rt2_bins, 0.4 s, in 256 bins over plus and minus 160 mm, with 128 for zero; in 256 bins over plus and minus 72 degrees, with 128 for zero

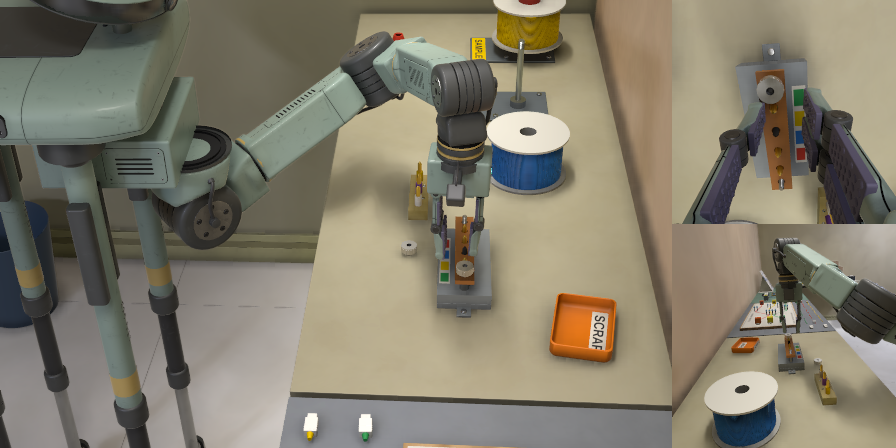R 630 -136 819, 0 0 -100, -99 11 1, 32. Base. Camera 579 -1369 1719, -8 81 -58, 100 7 -4

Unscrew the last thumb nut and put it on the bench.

0 135 118 118 128 128 107 187 128 128 128
